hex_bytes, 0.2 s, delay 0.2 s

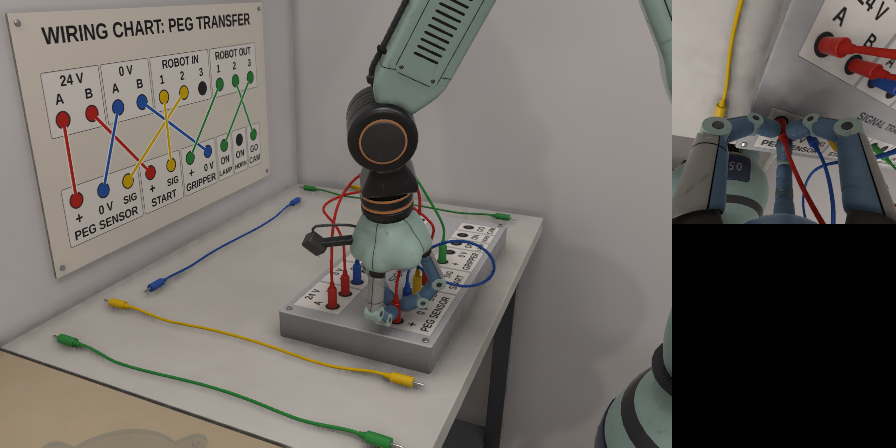R 73 383 691, 11 98 19, 49 -22 85, 8, tips 0 -13 131, 9 6 130, -10 6 130. Base. Camera 436, 0 36 93, 100 1 0

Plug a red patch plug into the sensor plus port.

801844703800800800EE280080F8087F07F37FF8037F4801800800800
